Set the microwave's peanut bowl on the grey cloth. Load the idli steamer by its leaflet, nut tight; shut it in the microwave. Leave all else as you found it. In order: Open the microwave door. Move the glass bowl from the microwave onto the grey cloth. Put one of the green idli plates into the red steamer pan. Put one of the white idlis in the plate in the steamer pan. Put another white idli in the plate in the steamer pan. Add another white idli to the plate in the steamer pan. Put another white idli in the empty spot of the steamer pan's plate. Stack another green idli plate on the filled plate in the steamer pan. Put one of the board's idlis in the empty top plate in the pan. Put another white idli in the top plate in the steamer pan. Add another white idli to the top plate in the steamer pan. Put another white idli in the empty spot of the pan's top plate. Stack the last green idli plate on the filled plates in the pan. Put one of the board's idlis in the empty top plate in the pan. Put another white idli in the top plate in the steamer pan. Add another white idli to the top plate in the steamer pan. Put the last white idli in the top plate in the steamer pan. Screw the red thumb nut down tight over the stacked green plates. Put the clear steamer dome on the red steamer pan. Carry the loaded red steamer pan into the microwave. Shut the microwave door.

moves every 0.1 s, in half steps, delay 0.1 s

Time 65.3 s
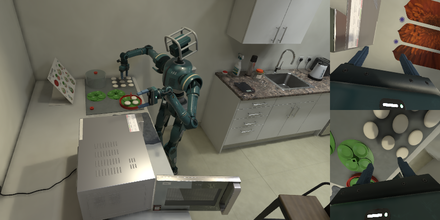C536 R428757727501600499544500590068e484698776 L481685524417508445492400498088e575737543

R488588524
R497560508
R499522503
hold
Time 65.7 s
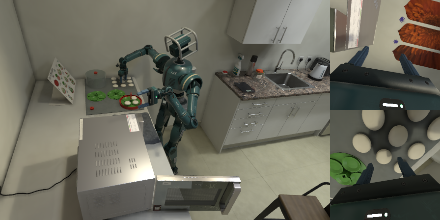C536 R425771731501600500544500590068e483698775 L480685523417508445491400498088e575737543

hold
R500530496
R501560491
R500564494
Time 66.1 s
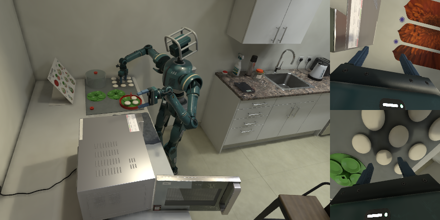C536 R425773731500600500544500590068e482698775 L481685523417508445492400498088e575737543

R499546498501500502500
R502524499
hold
hold
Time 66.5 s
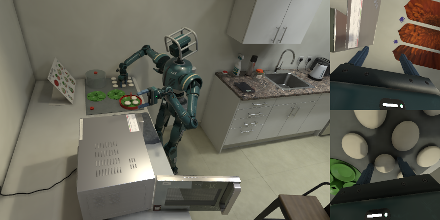C536 R425784730500600500544500590068e478698773 L481685523417508445491400498088e575737543

R500500500500500500483
hold
hold
hold
